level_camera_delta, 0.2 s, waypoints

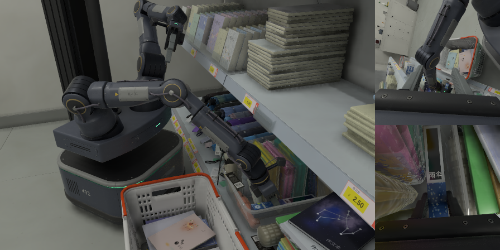R 269 749 852, 46 88 -3, 18 -13 -97, 35. L -83 289 1190, -13 48 -87, -27 83 49, 57. Camera 829, -2 45 89, 100 5 0

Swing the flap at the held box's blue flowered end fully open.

R499470498499500500495 L500500500500500500501
